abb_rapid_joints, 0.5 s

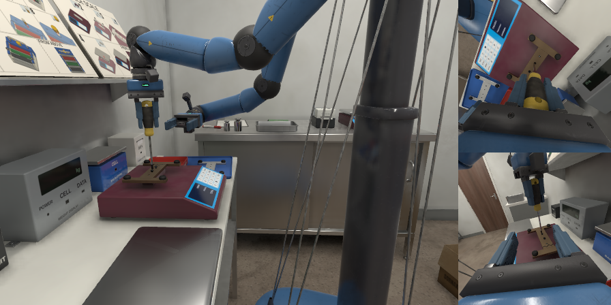R joints 38 8 67 83 -103 74, 473 -252 211, 40 91 -6, 91 -40 0, 70. L joints -33 38 65 0 -103 -47, 555 -99 244, 0 0 -100, 99 16 0, 32. Torso joints 831. Base. Camera 463 740 363, -16 -96 -25, -99 17 -1
T_ROB_R: MoveAbsJ [38.4,8.2,67.0,82.7,-103.1,73.9], vmax, fine, tool0;
T_ROB_R: g_MoveTo 70.1;
T_ROB_L: MoveAbsJ [-33.5,38.1,64.9,0.0,-103.3,-47.4], vmax, fine, tool0;
T_ROB_L: g_MoveTo 32.5;
Set_torso [831.0];
Set_base [0.0,0.0,0.0];

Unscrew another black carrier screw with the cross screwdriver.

T_ROB_R: MoveAbsJ [38.4,8.3,66.8,82.7,-103.1,73.9], vmax, fine, tool0;
T_ROB_L: MoveAbsJ [-33.5,37.9,64.0,-0.1,-101.8,-65.4], vmax, fine, tool0;
T_ROB_L: g_MoveTo 0.0;
